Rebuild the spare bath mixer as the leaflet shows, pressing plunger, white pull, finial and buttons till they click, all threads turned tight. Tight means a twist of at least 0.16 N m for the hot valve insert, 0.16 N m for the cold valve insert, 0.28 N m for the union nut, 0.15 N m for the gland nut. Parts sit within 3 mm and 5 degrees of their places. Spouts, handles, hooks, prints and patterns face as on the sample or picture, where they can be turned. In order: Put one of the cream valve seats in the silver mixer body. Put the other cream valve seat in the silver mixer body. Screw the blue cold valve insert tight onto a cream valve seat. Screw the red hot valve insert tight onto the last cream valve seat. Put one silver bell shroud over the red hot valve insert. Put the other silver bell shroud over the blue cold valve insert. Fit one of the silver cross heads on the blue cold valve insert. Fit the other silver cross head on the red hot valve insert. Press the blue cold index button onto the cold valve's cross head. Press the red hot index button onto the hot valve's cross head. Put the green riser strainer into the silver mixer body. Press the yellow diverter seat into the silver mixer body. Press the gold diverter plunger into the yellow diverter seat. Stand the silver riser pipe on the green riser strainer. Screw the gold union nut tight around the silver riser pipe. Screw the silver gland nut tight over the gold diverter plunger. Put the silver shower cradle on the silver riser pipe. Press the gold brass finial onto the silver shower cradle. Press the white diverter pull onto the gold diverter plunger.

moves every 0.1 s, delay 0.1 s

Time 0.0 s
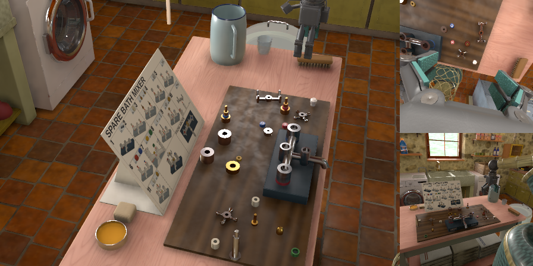C541 R577700580500600499532501595112e688618621

hold
B502500506
B506500520
R498501499 B510500538
R497501498 B514501552
R498500497 B516501558
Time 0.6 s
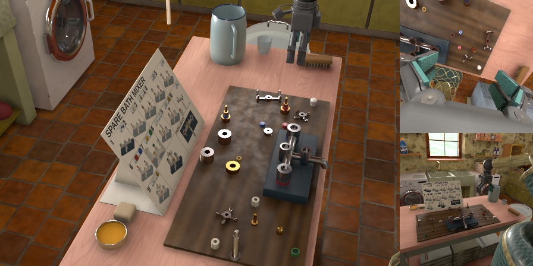C541 R567700569500600499524501597112e678618619

B515501556
B513501548
B509500533
B505500515
R502499503
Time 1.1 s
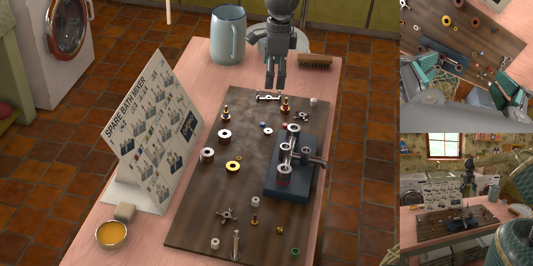C541 R549700541500600500507500600112e647617609

hold
R501500500
hold
R500500499
hold
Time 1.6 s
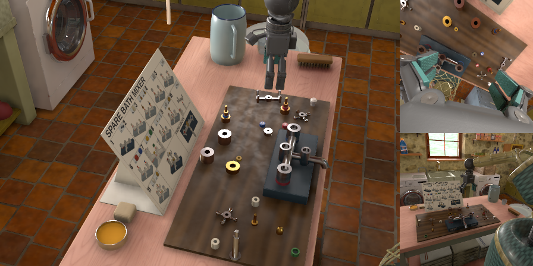C541 R549700542500600499507501600112e646617609

hold
hold
hold
R497496491
R492494481
R487497469
